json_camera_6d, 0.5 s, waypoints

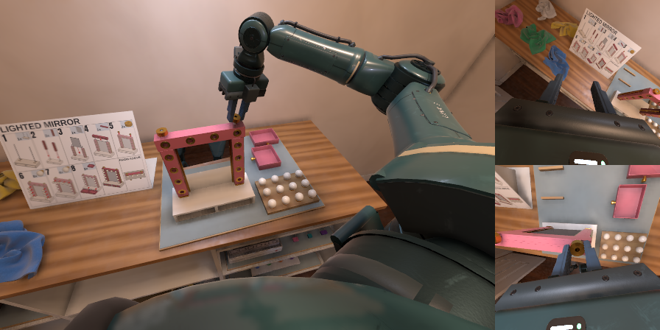R -32 -138 545, -25 60 76, 84 -25 47, 25. L -470 5 165, -45 13 88, 77 -45 46, 54. Base. Head -35 44. Camera 610, 0 -72 -70
{"right": {"position": [-0.032, -0.138, 0.545], "rotation": [-0.475, -0.760, 0.444, 0.845, -0.253, 0.471], "gripper": 0.025}, "left": {"position": [-0.470, 0.005, 0.165], "rotation": [-0.457, -0.884, -0.099, 0.766, -0.448, 0.460], "gripper": 0.054}, "base": [0.000, 0.000, 0.000], "head": [-0.611, 0.769]}

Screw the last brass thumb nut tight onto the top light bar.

{"right": {"position": [-0.037, -0.136, 0.550], "rotation": [-0.503, -0.620, 0.603, 0.864, -0.337, 0.374], "gripper": 0.000}, "left": {"position": [-0.470, 0.005, 0.165], "rotation": [-0.458, -0.884, -0.099, 0.766, -0.448, 0.460], "gripper": 0.054}, "base": [0.000, 0.000, 0.000], "head": [-0.610, 0.769]}
